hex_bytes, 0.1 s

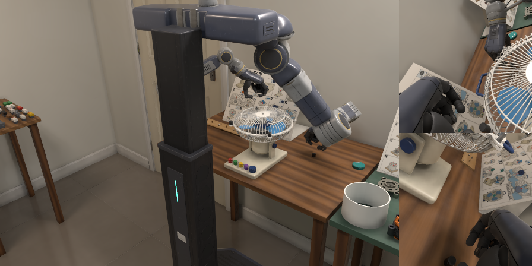R 453 767 1369, -4 100 6, -59 -7 80, 14, tips 17 26 107, 17 67 107, 6 44 74, -10 40 66, -22 39 59. L 219 580 1515, 9 100 -1, -100 9 2, 14, tips 17 -26 107, 17 -67 108, 7 -43 74, -10 -40 66, -21 -39 59. Base. Camera 811, -3 44 90, 100 6 0

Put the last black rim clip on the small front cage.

800800800800800800DA68008008008008008008008008008008008008008008008027FE81E7F77F97D4DB1800800800800800800800800800800800800800800800800800800
